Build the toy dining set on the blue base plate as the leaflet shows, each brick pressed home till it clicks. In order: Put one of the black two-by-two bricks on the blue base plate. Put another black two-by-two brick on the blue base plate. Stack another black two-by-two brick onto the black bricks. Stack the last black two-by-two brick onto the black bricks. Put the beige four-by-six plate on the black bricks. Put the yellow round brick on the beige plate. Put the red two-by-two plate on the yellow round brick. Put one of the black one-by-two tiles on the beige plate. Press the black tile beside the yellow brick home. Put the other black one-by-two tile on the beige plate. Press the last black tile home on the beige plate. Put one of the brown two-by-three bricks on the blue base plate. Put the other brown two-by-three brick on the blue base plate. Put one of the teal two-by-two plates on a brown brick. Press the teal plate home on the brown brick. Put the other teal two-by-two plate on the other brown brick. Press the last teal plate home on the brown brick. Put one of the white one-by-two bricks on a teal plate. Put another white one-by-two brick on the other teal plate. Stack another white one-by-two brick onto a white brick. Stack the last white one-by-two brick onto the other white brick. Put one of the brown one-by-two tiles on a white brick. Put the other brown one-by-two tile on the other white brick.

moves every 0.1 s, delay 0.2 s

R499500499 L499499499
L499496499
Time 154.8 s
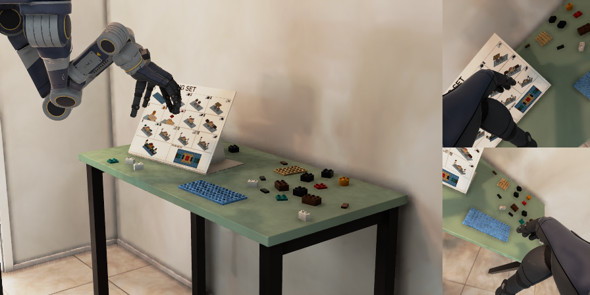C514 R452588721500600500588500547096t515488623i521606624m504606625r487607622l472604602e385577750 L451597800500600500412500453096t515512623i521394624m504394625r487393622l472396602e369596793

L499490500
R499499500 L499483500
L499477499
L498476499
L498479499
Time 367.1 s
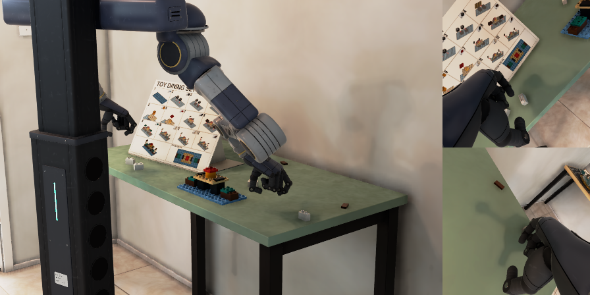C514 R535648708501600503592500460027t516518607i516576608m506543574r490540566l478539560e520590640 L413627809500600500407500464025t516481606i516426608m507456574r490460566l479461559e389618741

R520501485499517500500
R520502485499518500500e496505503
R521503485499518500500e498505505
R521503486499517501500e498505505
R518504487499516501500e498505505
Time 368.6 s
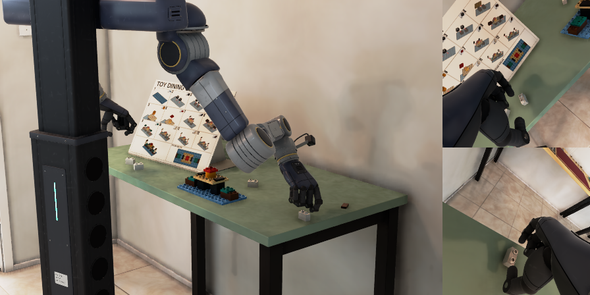C514 R555654694500600500553500415027t516518607i516576608m506543574r490540566l478539560e515596643 L413627809500600500407500464025t516481606i516426608m507456574r490460566l479461559e389617740

R500507499500500500500t500504499i500497499l501500499
R500504499t500503500i500497500l501500500
Rt501503499i501497499m500500499r500500499l500500499
Rt501500500i500499500m500501500r500501500l500500501
R499499500t500501499i500497499m500500499r500500499l500500499
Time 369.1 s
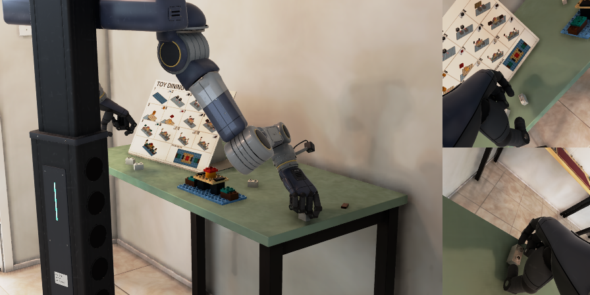C514 R555658693500600499553499415023t516521606i516574607m506543574r490540566l479539559e514597644 L413627809500600500407500464025t516481606i516426608m507456574r490460566l479461559e389617740

Rt500501500i500497500m500500501r500500501l501500500
Rt500504500i500496501
Rt501504501i501496501l500500501
Ri501496500
Rt500499500i500499500
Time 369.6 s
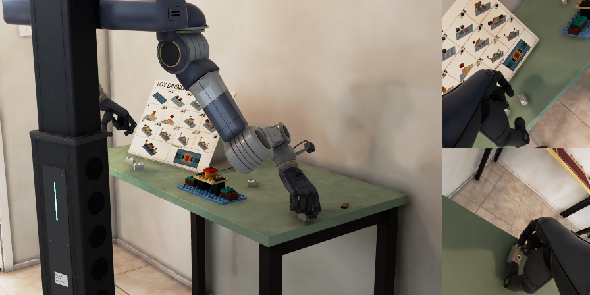C514 R555658694500600499553499415018t517524606i517569608m506543574r490540566l479539559e514597644 L413627809500600500407500464025t516481606i516426608m507456574r490460566l479461559e389617740

Rt500502498i500496498m500500498r500500498l500500499
Rt500506497i501493497m500500497r500500497l501500497
Rt501509497i502492496m500500497
Ri501492497m500500497r500500497l501501497
Rt500509498i501490497m500500497r500500497l501501497
Rt500509497m500500497
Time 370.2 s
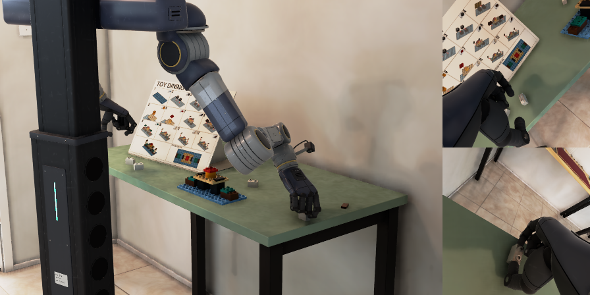C514 R555658694500600500553499415016t517525606i518567607m506543571r490540563l479539557e514597644 L413627809500600500407500464025t516481606i516426608m507456574r490460566l479461559e389617740

Rm500500497r500500497l500500498
R499498500
R498492500500499500500i502490496m500500497r500501497l500500498
R496485501500497500500
R491484506500492500500m500500497r500501498l500501498e506493495
